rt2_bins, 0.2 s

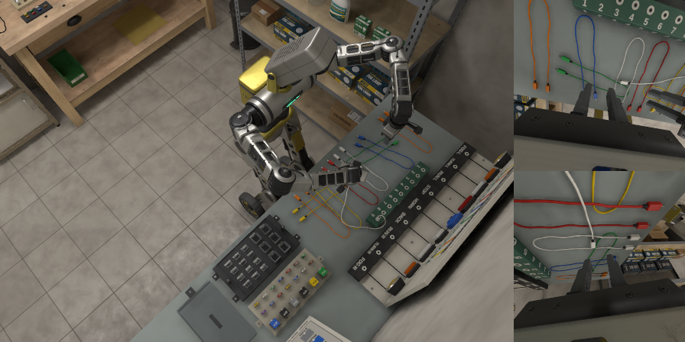R 440 45 948, -19 56 -81, -95 -31 0, 28. L 469 209 1029, 0 0 -100, 0 -100 0, 28. Base. Camera 726 -736 2469, -34 29 -89, 71 70 -5

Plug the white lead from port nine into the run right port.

0 127 156 120 146 134 98 190 128 128 128 128 128 128 190 128 128 128
